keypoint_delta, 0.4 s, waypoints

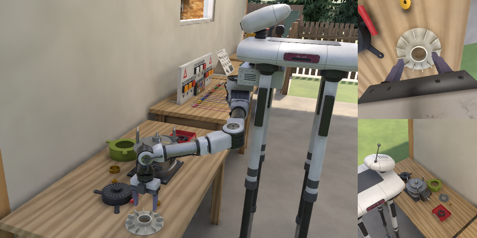R -109 771 1124, 0 100 1, 94 0 -35, 72. Base. Camera 850, 1 33 94, 100 -3 0

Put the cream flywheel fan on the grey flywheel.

R499529490498499498498501498
